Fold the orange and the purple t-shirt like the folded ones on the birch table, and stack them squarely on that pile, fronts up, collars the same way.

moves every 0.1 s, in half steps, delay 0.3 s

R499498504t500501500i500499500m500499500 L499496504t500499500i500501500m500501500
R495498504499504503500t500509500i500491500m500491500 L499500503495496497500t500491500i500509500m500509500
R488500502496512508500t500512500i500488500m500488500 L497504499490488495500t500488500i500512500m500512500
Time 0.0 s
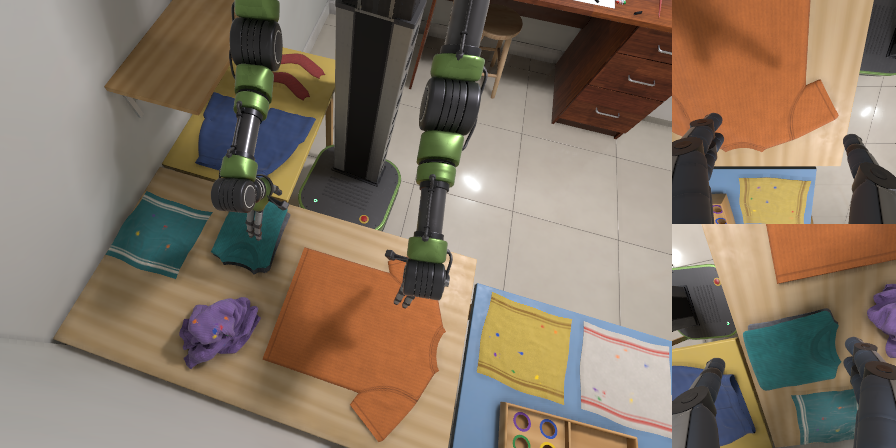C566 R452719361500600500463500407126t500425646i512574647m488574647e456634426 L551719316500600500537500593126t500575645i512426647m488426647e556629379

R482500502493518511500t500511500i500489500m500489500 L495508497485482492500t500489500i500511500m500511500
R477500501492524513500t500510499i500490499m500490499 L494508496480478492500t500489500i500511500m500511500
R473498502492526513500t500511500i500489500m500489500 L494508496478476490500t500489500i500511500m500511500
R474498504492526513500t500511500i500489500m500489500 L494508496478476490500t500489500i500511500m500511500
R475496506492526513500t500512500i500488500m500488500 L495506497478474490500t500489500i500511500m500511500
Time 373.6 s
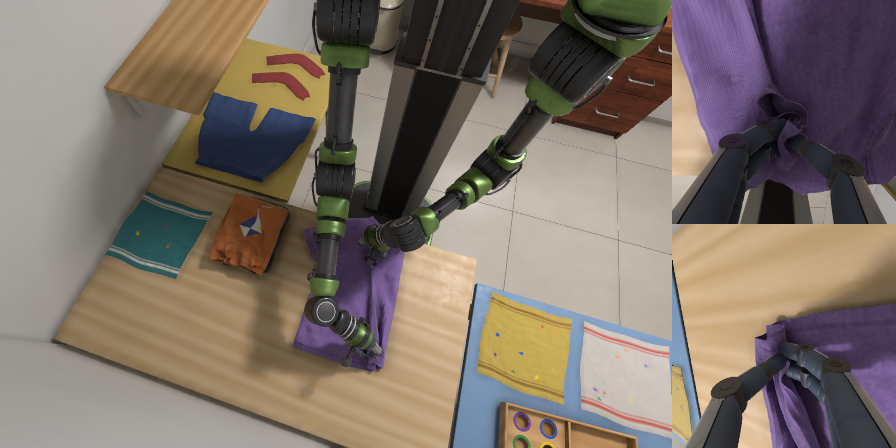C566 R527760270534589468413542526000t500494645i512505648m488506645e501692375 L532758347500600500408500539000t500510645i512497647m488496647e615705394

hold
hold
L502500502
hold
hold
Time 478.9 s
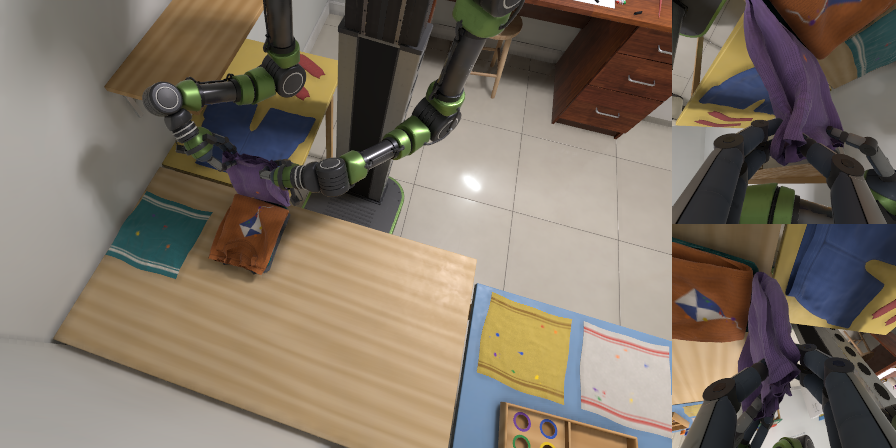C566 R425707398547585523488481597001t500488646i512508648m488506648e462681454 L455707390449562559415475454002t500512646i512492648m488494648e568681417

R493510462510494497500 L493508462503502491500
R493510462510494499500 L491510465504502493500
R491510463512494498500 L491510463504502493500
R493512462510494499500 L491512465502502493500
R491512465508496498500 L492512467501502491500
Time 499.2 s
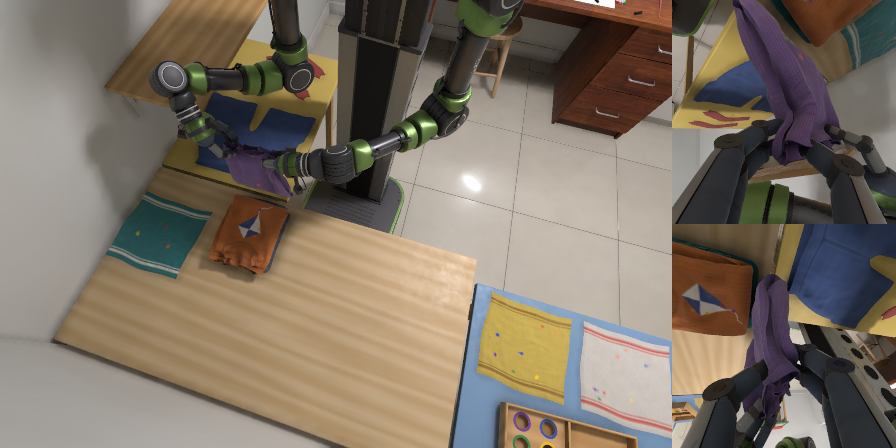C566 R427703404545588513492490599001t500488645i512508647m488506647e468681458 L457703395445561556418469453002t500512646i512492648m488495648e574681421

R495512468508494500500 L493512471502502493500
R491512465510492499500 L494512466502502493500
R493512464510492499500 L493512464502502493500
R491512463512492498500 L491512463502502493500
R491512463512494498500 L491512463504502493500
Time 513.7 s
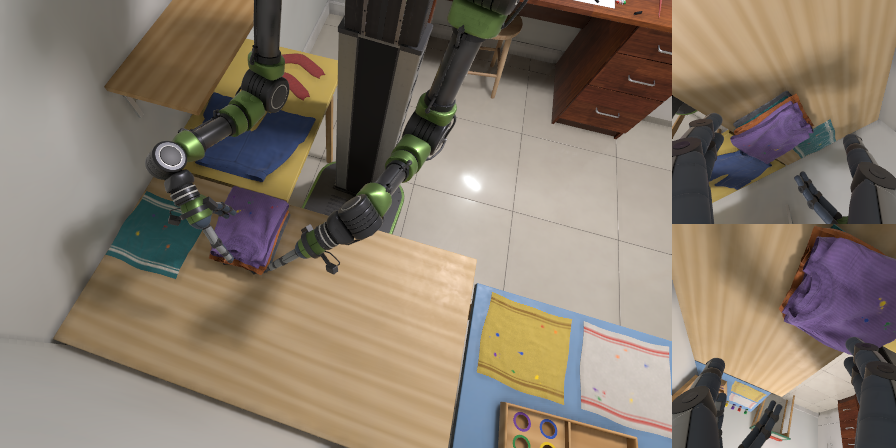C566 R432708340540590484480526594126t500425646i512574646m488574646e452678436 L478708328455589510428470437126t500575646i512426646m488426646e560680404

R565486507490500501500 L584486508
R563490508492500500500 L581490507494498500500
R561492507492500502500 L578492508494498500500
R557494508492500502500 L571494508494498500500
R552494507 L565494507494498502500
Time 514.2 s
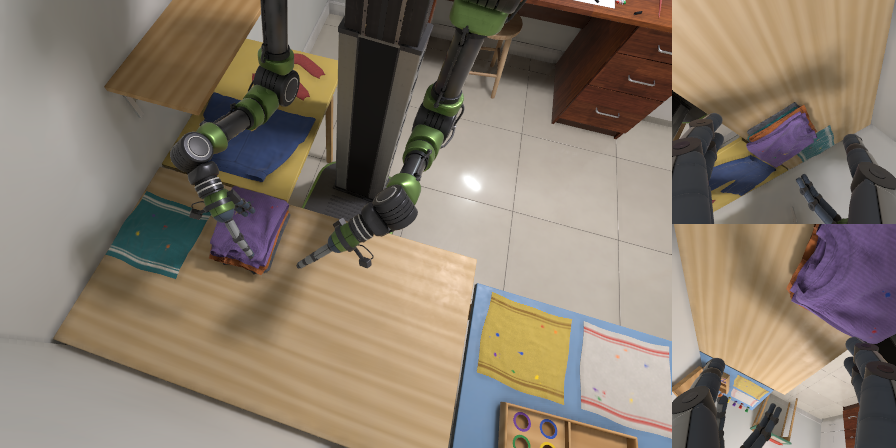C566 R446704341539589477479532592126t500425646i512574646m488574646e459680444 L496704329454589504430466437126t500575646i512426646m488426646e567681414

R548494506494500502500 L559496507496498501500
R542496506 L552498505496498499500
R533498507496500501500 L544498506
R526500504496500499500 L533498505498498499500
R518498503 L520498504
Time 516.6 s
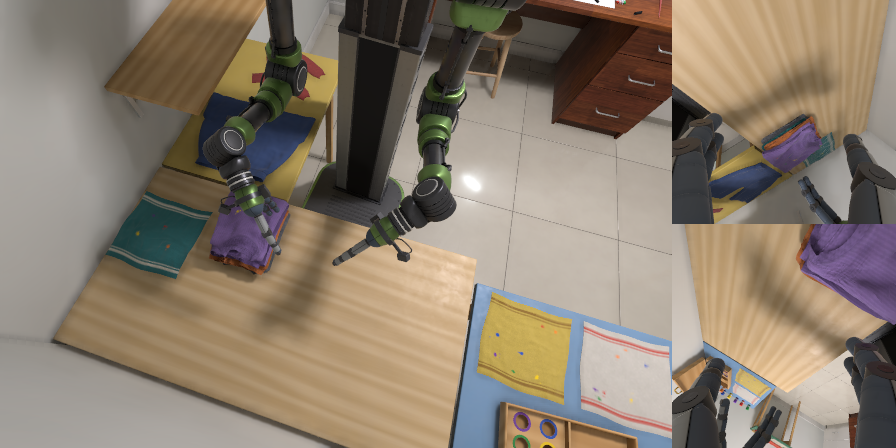C566 R462703342537588472479538590126t500425646i512574646m488574646e464681453 L516703330454589498432462437126t500575646i512426646m488426646e570681425

hold
hold
hold
hold
hold
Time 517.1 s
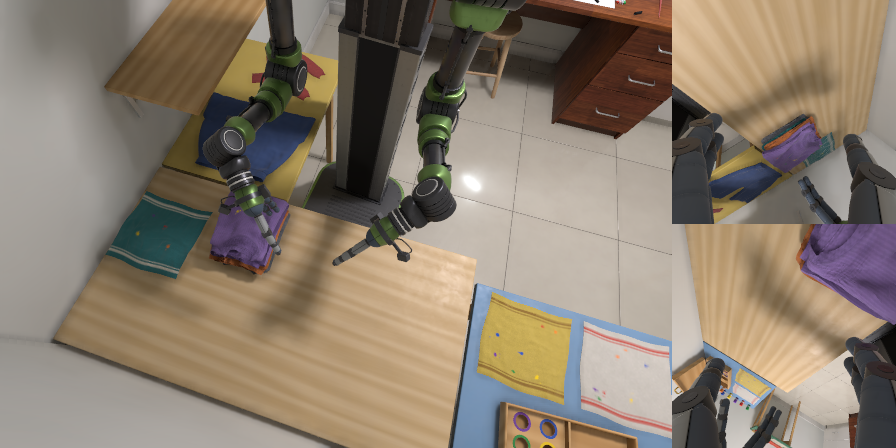C566 R462703342537588472479538590126t500425646i512574646m488574646e464681453 L516703330454589498432462437126t500575646i512426646m488426646e570681425

done
